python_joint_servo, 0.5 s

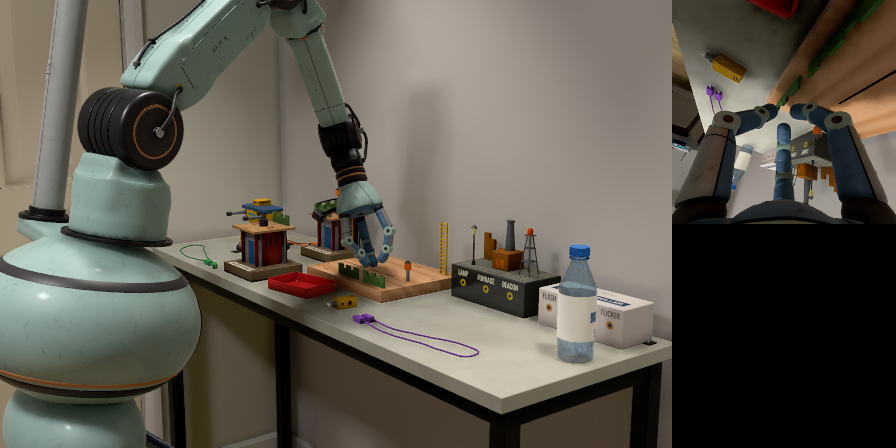R joints -17 35 105 -40 44 49, 442 39 761, 1 -42 -91, 100 2 1, 18, tips 0 -17 146, 14 8 146, -15 8 146. Torso joints 189. Camera -487 -1235 1121, 54 82 -18, 83 -55 -1
arm.servo_j([-0.292, 0.613, 1.830, -0.705, 0.771, 0.847])
arm.gripper.move(0.018)
arm.move_thumb(0.000, -0.017, 0.146)
arm.move_index(0.014, 0.008, 0.146)
arm.move_middle(-0.015, 0.008, 0.146)
torso.move(0.189)

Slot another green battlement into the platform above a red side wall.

arm.servo_j([-0.291, 0.646, 1.818, -0.722, 0.763, 0.866])
arm.move_thumb(0.000, -0.017, 0.147)
arm.move_index(0.015, 0.008, 0.146)
